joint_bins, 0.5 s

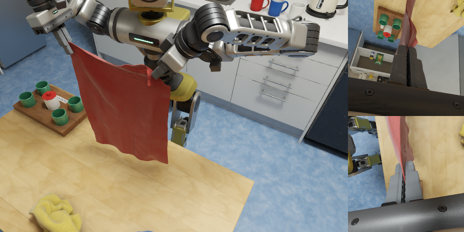R joints 151 43 -114 105 -34 84 -32, 334 -119 1263, 0 31 -95, 100 -1 0, 2. L joints 150 62 -116 110 -30 79 -42, 333 162 1265, 0 -62 -79, 100 0 0, 2. Torso joints 447. Base. Camera 832 422 1691, -64 -27 -72, -40 92 1

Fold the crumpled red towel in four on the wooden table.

128 128 128 128 128 128 128 0 128 128 128 128 128 128 128 0 128 128 128 128
